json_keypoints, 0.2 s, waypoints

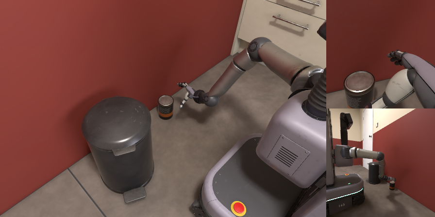R 601 -143 171, 58 46 -67, 72 -67 17, 81, tips 13 -31 88, 18 110 90, 3 111 91, -11 111 88. Camera 34 511 1021, 49 -47 -74, -70 -72 0
{"arm": {"points": [531.6, -197.5, 251.7, 565.1, -109.1, 162.3, 637.8, -176.5, 179.5], "thumb": [12.8, -31.0, 88.5], "index": [17.7, 110.3, 89.7], "middle": [3.2, 110.6, 90.9], "ring": [-10.7, 111.1, 87.8]}}

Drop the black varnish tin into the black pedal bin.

{"arm": {"points": [531.6, -197.5, 248.3, 565.0, -109.2, 158.8, 637.7, -176.5, 176.0], "index": [17.7, 110.6, 89.9], "middle": [3.2, 110.0, 91.7], "ring": [-10.6, 110.5, 88.2]}}
